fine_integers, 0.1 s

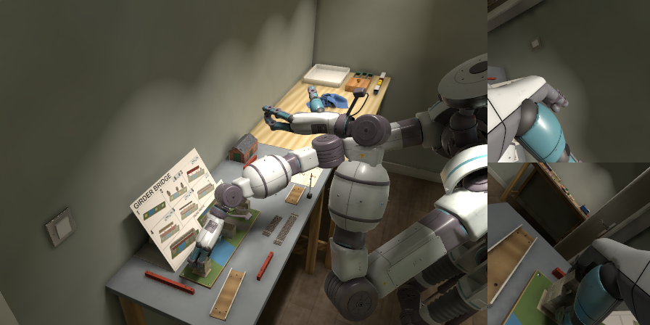R 901 333 915, 29 17 -94, 15 96 22, 38, tips 22 27 153, 30 85 155, 6 86 155. L 636 189 1489, 57 -82 11, -80 -51 31, 119, tips 21 14 152, 30 -130 154, 6 -130 154. Camera 504 1187 1939, 22 -81 -55, -97 -25 -2
90133,33332,91483,2668,28374,2927,3824,2174,2663,15343,2956,8470,15456,610,8585,15455,63558,18850,148904,15704,-5244,14726,11900,2139,1351,15194,2993,-12957,15361,577,-13007,15449

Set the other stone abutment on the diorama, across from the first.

90136,33329,90883,2792,28359,2914,2325,2251,4312,15023,2944,7495,15243,627,8069,15339,63554,18833,148906,15704,-5246,14726,11900,2134,1349,15194,2993,-12956,15361,577,-13006,15449
